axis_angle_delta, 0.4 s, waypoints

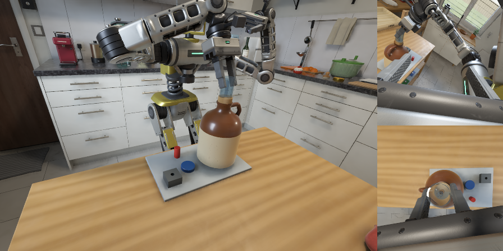R 480 -185 283, 43 2 -90, 3 -100 0, 39. L 273 86 447, 5 -96 -27, -96 -11 24, 110. Camera 803 -584 397, -69 56 -47, 60 80 6

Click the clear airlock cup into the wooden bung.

right position: 0.0 0.0 0.0; rotation: -0.03 0.95 -0.32 0.6; gripper: 5.6
left position: 0.0 0.0 0.0; rotation: 0.05 0.10 0.99 0.1
